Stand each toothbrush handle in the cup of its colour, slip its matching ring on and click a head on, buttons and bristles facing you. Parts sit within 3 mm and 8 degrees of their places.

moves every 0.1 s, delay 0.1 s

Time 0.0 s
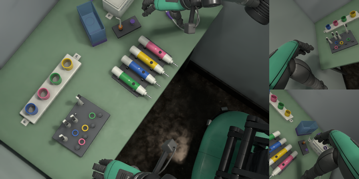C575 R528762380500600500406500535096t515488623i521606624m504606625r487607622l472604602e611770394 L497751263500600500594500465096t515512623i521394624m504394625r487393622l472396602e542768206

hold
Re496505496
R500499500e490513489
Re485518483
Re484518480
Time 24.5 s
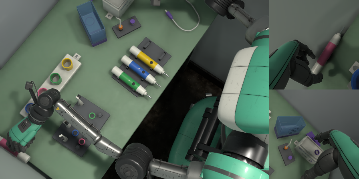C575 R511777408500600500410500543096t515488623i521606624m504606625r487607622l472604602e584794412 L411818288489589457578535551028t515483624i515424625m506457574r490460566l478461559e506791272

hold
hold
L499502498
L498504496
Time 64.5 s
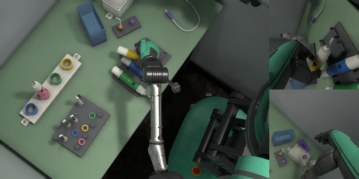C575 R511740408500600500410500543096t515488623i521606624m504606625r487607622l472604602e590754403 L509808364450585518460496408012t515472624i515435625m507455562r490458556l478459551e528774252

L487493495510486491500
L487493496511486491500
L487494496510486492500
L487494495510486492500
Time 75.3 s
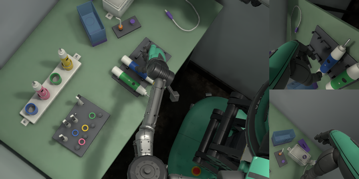C575 R511740408500600500410500543096t515488623i521606624m504606625r487607622l472604602e590754403 L513811358440578516441470425022t515479624i515428625m506456574r490460566l479461560e513733258

L500503499
hold
hold
L499504499
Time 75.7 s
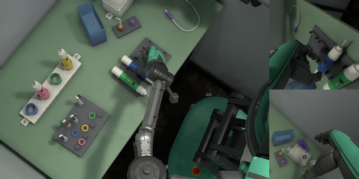C575 R511740408500600500410500543096t515488623i521606624m504606625r487607622l472604602e590754403 L513812358440578516441470425022t515479624i515428625m506456574r490460566l479461560e513734258

L498510497
L497514496
L497514496
L497513497
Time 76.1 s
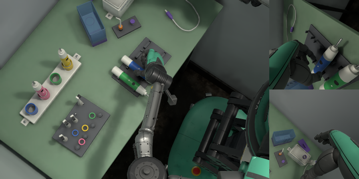C575 R511740408500600500410500543096t515488623i521606624m504606625r487607622l472604602e590754403 L511818357440578516441470425022t515479624i515428625m506456574r490460566l479461560e513737257

L498509498
L500505499
hold
hold
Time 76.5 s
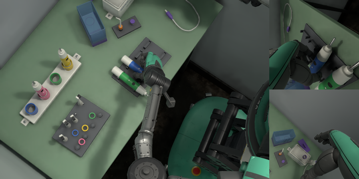C575 R511740408500600500410500543096t515488623i521606624m504606625r487607622l472604602e590754403 L511820356440578516441470425022t515479624i515428625m506456574r490460566l479461560e513739257

hold
Lt500496500i500505500
hold
Li500505500
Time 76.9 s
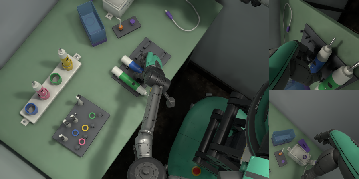C575 R511740408500600500410500543096t515488623i521606624m504606625r487607622l472604602e590754403 L511820356440578516441470425019t515477624i515430625m506456574r490460566l479461560e513739257

Lt500497500i500505500
Lt500497500i500505500
Li500505500
Lt500499500i500503499
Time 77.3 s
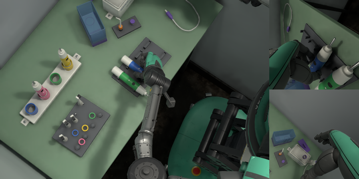C575 R511740408500600500410500543096t515488623i521606624m504606625r487607622l472604602e590754403 L511820356440578516441470425014t515474624i515434626m506456574r490460566l479461560e513739257

Lt501493499i501508498m500500498r500500499l500500498
Lt501488497i502513496m500500497r500500497l500500497
Lt501486496i502514496l501500497
L501496500t501485496i502515496m500500497r500500497l501500497
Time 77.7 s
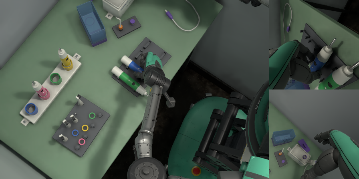C575 R511740408500600500410500543096t515488623i521606624m504606625r487607622l472604602e590754403 L511820356440578516441470425013t515474624i515436625m506456572r490460564l479461558e513739257

L502489502m500500497r500500497
L503479505501500499500m500500497l500500498
L505470506502499498500m500500497r500500497l500500498e498484500
L505463506505494497500e498484495
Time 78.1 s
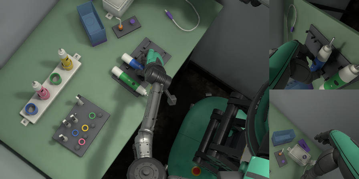C575 R510740408500600500410500543096t515488623i521606624m504606625r487607622l472604602e590754403 L512814357441579517440472425012t515473624i515436626m507456569r491460561l479461555e513737257

L503459506508489494500m500500497r499500497l500499498
L499461503511486492500
L495467500513485491500m500500497r500499498l500499498
L492474497513484491500
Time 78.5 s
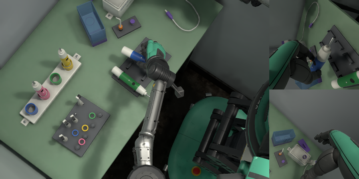C575 R511740408500600500410500543096t515488623i521606624m504606625r487607622l472604602e590754403 L513798359446582518452487413012t515473624i515436626m507456566r490460558l479460553e512732253

L488478494513484491500
L485481492513485492500m500499498r499499499l500499499
L482485489513485492500
L480489487513484491500
